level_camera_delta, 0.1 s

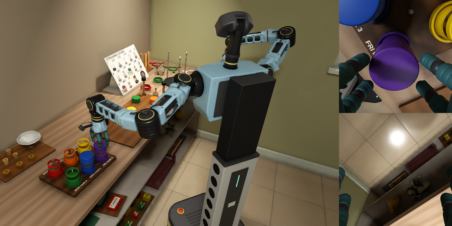R 399 643 1583, 0 100 0, -90 0 -43, 112, tips 19 -66 131, 19 66 131, -19 66 131, -19 -66 131. L -291 802 1025, 0 100 0, -58 0 81, 56, tips 19 35 131, 19 -37 131, -19 -36 131, -19 34 131. Base. Camera 927, 3 51 86, 100 -6 0

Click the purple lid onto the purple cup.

R501500500500500500500 L521469537499499502517t499509500i500493500m500491500r500510500 B500500500
